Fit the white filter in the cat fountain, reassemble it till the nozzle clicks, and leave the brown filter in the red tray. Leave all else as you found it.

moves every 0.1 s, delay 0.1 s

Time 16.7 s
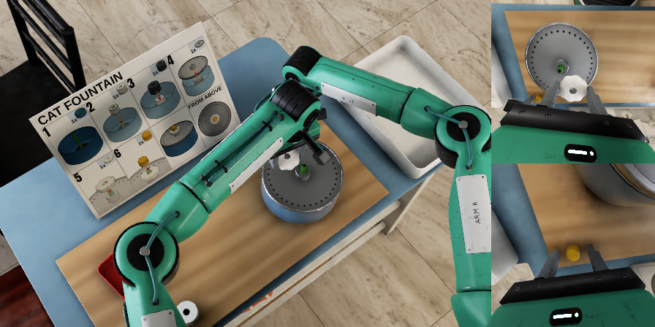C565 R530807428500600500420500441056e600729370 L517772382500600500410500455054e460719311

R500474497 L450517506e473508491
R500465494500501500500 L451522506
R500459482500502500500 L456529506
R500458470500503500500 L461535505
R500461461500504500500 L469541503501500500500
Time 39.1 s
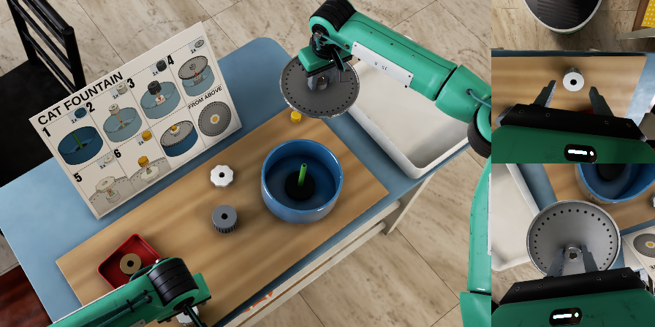C565 R541771430500600500410500456033e611713367 L467796305500600500410500456068e392730252

hold
hold
hold
L500503498
L499507498
L499511498
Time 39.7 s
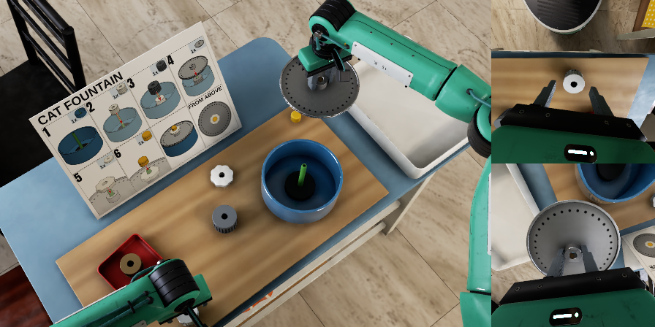C565 R541771430500600500410500456033e611712367 L467797305500600500410500456068e392731252

L500512498
L500511499
L500508499
L500504499
hold
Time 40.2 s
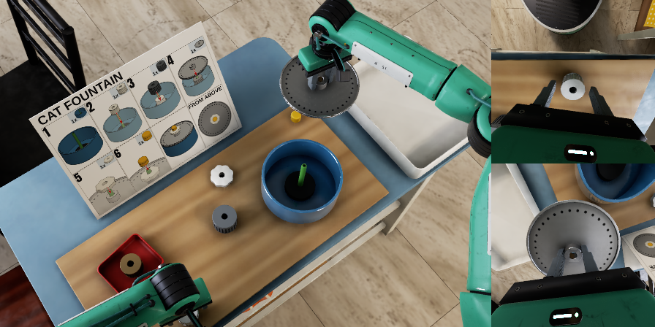C565 R541771430500600500410500456033e611712367 L467803305500600500410500456068e392734252

hold
L501499499500500500460
L501499499500500500460
L500499499500500500460
L500499499500500500460
L501499500500500500490
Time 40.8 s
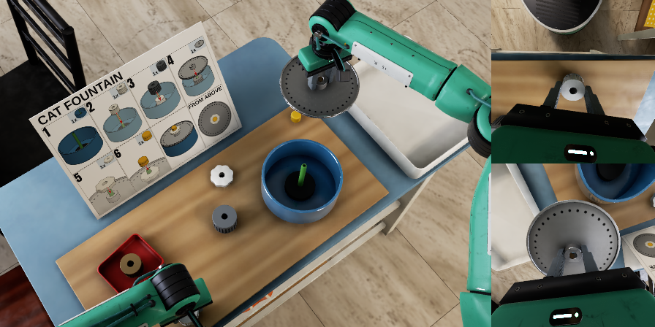C565 R541771430500600500410500456033e611712367 L467803305500600500410500456045e392734253

L504497504500500500490
L508493509500500500490
L516488518
L524484526
L529480532
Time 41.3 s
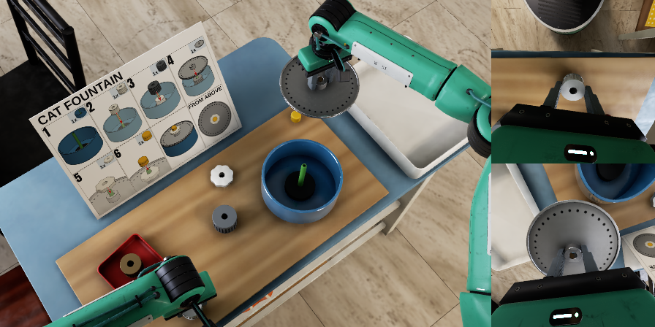C565 R541771430500600500410500456033e611712367 L471801309500600499410500456045e395733258

L531478535e527488542
L533478537501500500500e529486541
L533478537
L532479536
L531478536
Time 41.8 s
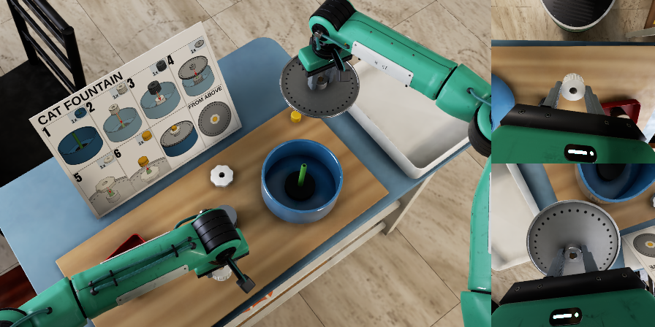C565 R541771430500600500410500456033e611712367 L487790328500600499410500455045e409727280

L532479536
L532480536
L532480536e539489528
L532480536
L532480536
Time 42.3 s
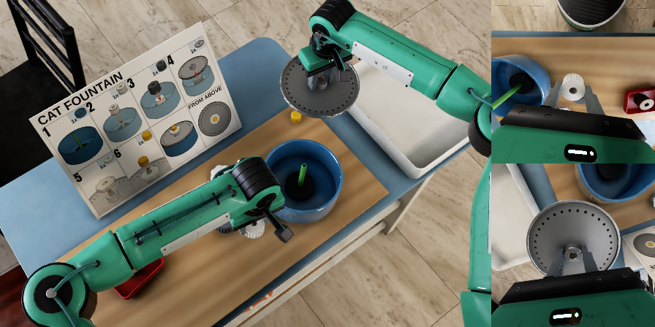C565 R541771430500600500410500456033e611712367 L504779349500600499410500455045e428722296

L532481537
L532482537
L532484536
L530487534e549494516
L526491531
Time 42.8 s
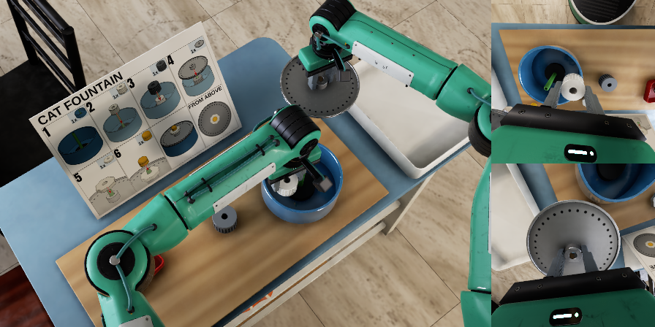C565 R541771430500600500410500456033e611712367 L521770369500600499410500455045e452719308

L518497521
L510503512
L503503505
L500501500
hold
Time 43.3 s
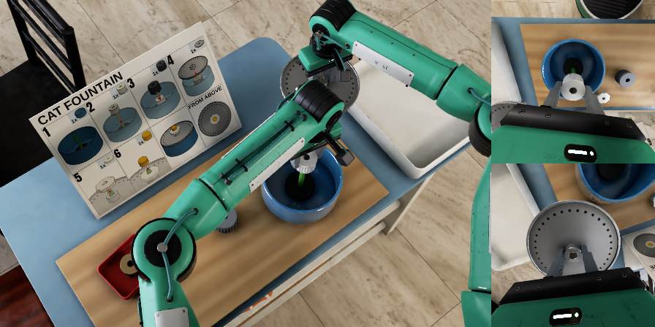C565 R541771430500600500410500456033e611712367 L530769380500600500410500455045e467718312

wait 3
L499499498
hold
hold
L499499498
hold
hold
L499503498
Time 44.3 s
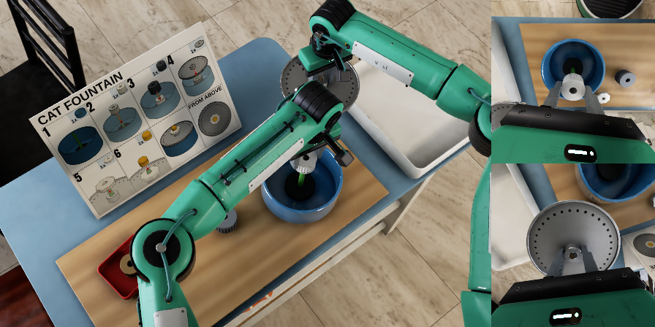C565 R541771430500600500410500456033e611712367 L530769380500600500410500455045e466719312

L499509498
L500516498
L500523498
L500531499
L499538499e502519503
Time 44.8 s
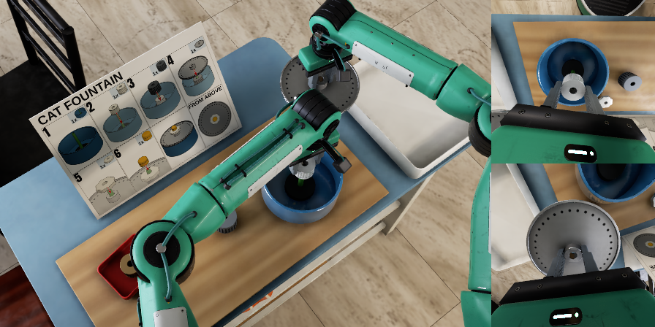C565 R541771430500600500410500456033e611712367 L530778380500600500410500455045e466722312

L499538499
L500534498
L500525498
L500515498
L499507498
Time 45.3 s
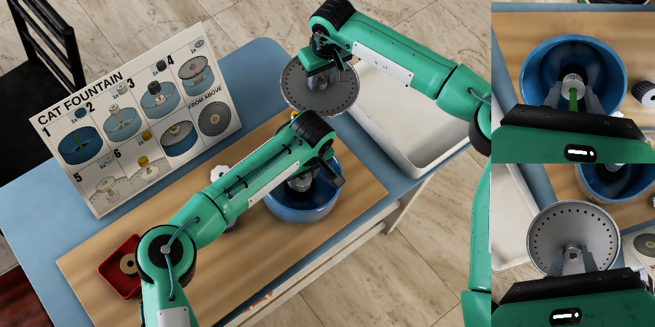C565 R541771430500600500410500456033e611712367 L530796380500600500410500456045e465732313

hold
hold
hold
L500498499500500500533
hold
hold
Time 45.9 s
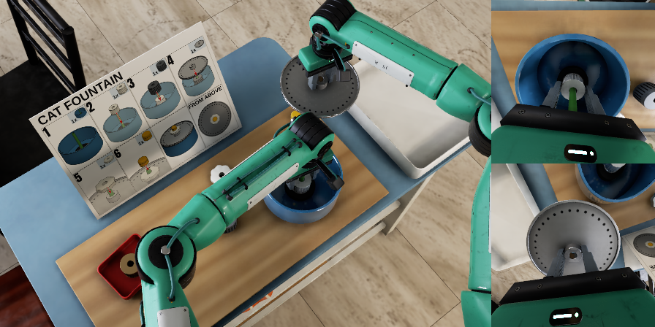C565 R541771430500600500410500456033e611712367 L530797380500600500410500455058e465733313

L499499498
L499496498
L499489499
L500477499
L500465498
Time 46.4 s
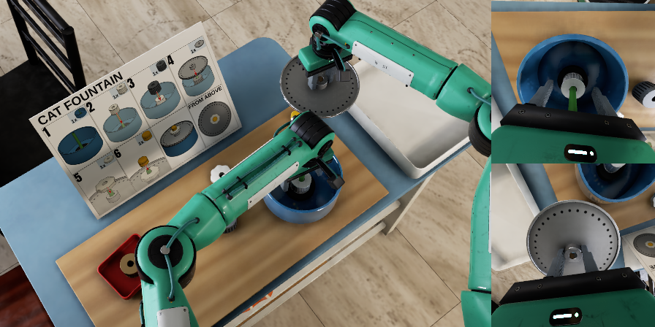C565 R541771430500600500410500456033e611712367 L530795380500600500410500456078e465732313

L499456498e501476498
L496451497
L489454493
L478466488
L465481483
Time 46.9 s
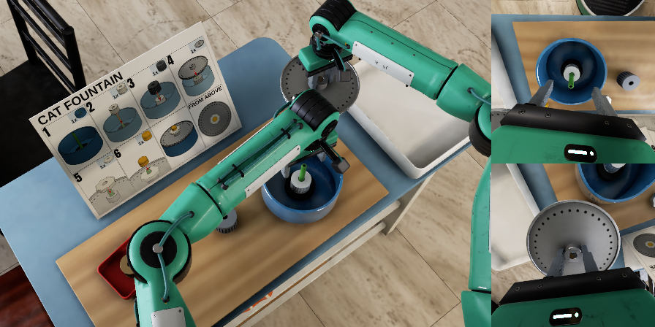C565 R542771430500600500410500456033e611712367 L528773379500600500410500456078e463721312

L456499478e456499486
L452513476e452506483
L454522476e455511482
L457529477e458517481
L459532479e462519481
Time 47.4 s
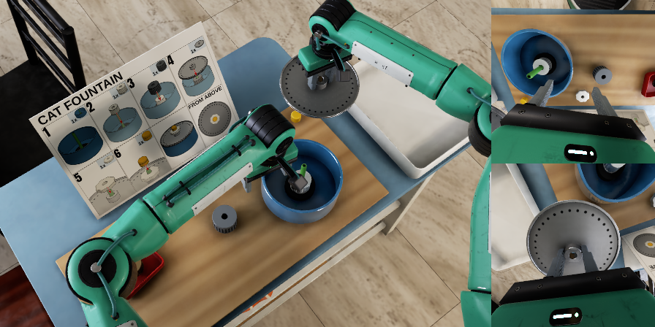C565 R541771430500600500410500456033e611712367 L509773369500600500410500455078e440720303

L462534481e467518481
L466533483
L474529486
L485520491
L493512495
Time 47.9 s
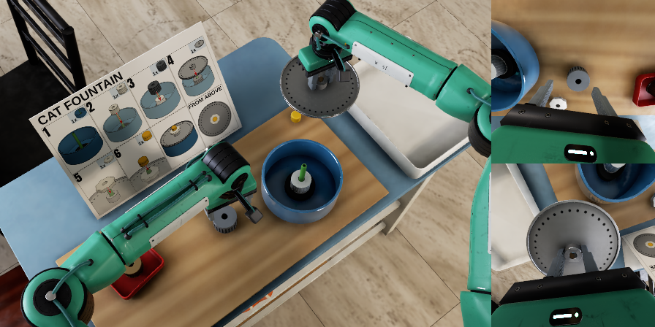C565 R541771430500600500410500456033e611712367 L489790359500600500410500456078e423729293

L497504498
hold
hold
L500503498
L500508498
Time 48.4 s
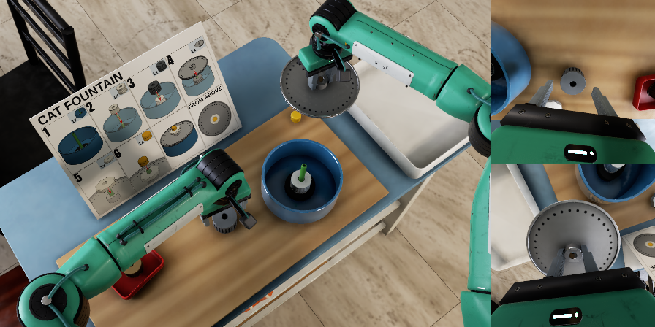C565 R541771430500600500410500456033e611712367 L486795358500600500410500456078e421731292

L500513498
L500515499
L499513499
L499509499
L500505499
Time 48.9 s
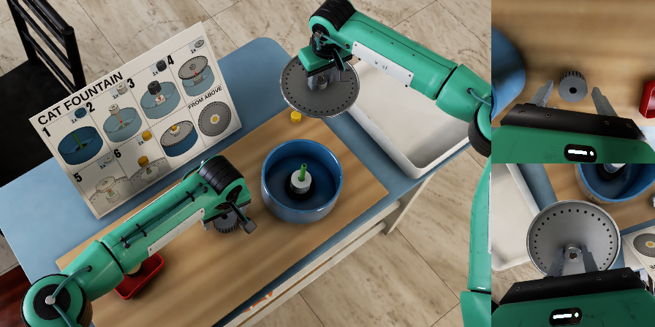C565 R541771430500600500410500456033e611712367 L486802358500600500410500456078e422735292

hold
hold
hold
L499498498501500500460
L499498498500500500460
L500499499500500500460
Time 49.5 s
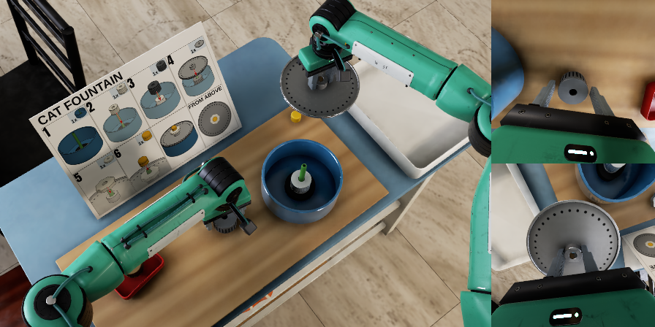C565 R541771430500600500410500456033e611712367 L486803358500600500410500456059e422736292

L500499499500500500490
L500496499500500500490
L500491499500500500490
L503482500
L508471502e507483505
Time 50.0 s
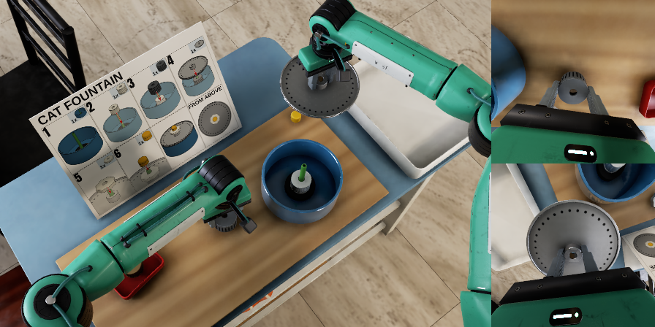C565 R541771430500600500410500456033e611712367 L486802358500600500410500456055e422735293

L515463506
L522460510
L529462513
L534466515
L537470516
